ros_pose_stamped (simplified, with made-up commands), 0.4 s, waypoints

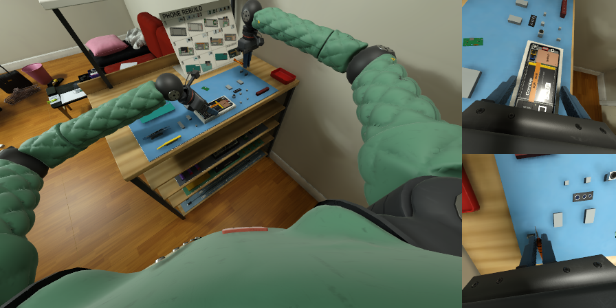R 940 -303 82, 0 3 -100, -51 86 2, 12. L 702 -58 40, 28 -61 -74, -91 -42 0, 87. Base. Camera 133 -18 506, 53 -13 -83, -24 -97 0
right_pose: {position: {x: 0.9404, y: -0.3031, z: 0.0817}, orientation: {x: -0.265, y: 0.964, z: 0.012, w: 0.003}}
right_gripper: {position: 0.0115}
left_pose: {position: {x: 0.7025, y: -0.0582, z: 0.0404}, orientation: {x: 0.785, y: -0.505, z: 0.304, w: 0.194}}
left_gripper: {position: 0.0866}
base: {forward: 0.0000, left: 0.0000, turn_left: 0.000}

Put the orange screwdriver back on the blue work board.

right_pose: {position: {x: 0.9546, y: -0.3203, z: 0.0471}, orientation: {x: -0.213, y: 0.977, z: -0.005, w: -0.021}}
right_gripper: {position: 0.0004}
left_pose: {position: {x: 0.7027, y: -0.0586, z: 0.0398}, orientation: {x: 0.784, y: -0.505, z: 0.304, w: 0.194}}
